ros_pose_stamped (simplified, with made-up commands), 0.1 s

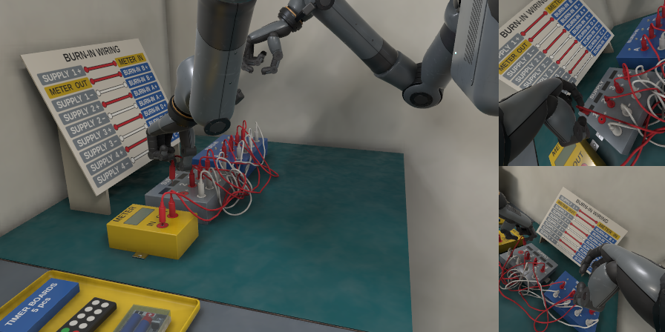R 536 -274 261, 8 18 -98, 98 17 11, 7, tips 18 30 108, 25 63 109, 6 44 75, -13 40 67. L 628 8 111, 4 -3 -100, -89 46 -5, 8, tips 17 -30 108, 26 -66 110, 6 -44 75, -13 -40 66. Base. Camera 252 762 424, 26 -90 -35, -96 -28 0
right_pose: {position: {x: 0.5361, y: -0.2738, z: 0.2607}, orientation: {x: -0.635, y: -0.766, z: -0.094, w: 0.025}}
right_gripper: {position: 0.0073}
right_thumb: {thumb_x: 0.0175, thumb_y: 0.0296, thumb_z: 0.1078}
right_index: {index_x: 0.0254, index_y: 0.0631, index_z: 0.1091}
right_middle: {middle_x: 0.0056, middle_y: 0.0436, middle_z: 0.0751}
right_ring: {ring_x: -0.0131, ring_y: 0.0401, ring_z: 0.0671}
left_pose: {position: {x: 0.6281, y: 0.0083, z: 0.1111}, orientation: {x: -0.520, y: 0.854, z: -0.022, w: 0.008}}
left_gripper: {position: 0.0084}
left_thumb: {thumb_x: 0.0169, thumb_y: -0.0299, thumb_z: 0.1078}
left_index: {index_x: 0.0257, index_y: -0.0658, index_z: 0.1096}
left_middle: {middle_x: 0.0056, middle_y: -0.0438, middle_z: 0.0751}
left_ring: {ring_x: -0.0131, ring_y: -0.0402, ring_z: 0.0663}
base: {forward: 0.0000, left: 0.0000, turn_left: 0.000}

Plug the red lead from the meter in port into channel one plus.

right_pose: {position: {x: 0.5358, y: -0.2729, z: 0.2602}, orientation: {x: -0.635, y: -0.766, z: -0.094, w: 0.025}}
right_thumb: {thumb_x: 0.0174, thumb_y: 0.0295, thumb_z: 0.1078}
right_index: {index_x: 0.0257, index_y: 0.0626, index_z: 0.1087}
right_middle: {middle_x: 0.0056, middle_y: 0.0435, middle_z: 0.0743}
right_ring: {ring_x: -0.0130, ring_y: 0.0399, ring_z: 0.0678}
left_pose: {position: {x: 0.6285, y: 0.0383, z: 0.1313}, orientation: {x: -0.547, y: 0.837, z: -0.021, w: 0.008}}
left_gripper: {position: 0.0087}
left_thumb: {thumb_x: 0.0172, thumb_y: -0.0306, thumb_z: 0.1077}
left_index: {index_x: 0.0251, index_y: -0.0662, index_z: 0.1097}
left_middle: {middle_x: 0.0056, middle_y: -0.0437, middle_z: 0.0749}
left_ring: {ring_x: -0.0135, ring_y: -0.0402, ring_z: 0.0664}
base: {forward: -0.0002, left: 0.0000, turn_left: 0.000}
